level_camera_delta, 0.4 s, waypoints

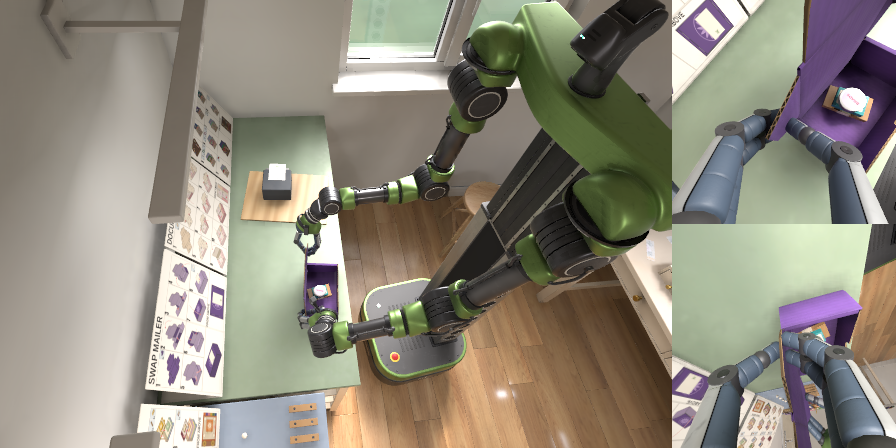R -23 1268 664, -1 91 -41, 99 -6 -15, 0, tips 0 -9 144, 12 5 145, -12 6 146. L -20 1268 422, -48 77 41, 79 17 59, 0, tips 0 10 143, 12 -4 144, -12 -9 146. Base. Camera 1387, 5 85 52, 100 -6 0

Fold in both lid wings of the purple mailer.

R512501498499519498501t500517491i500488494m500484492 L512501503501500502500t500485492i500511495m500516493
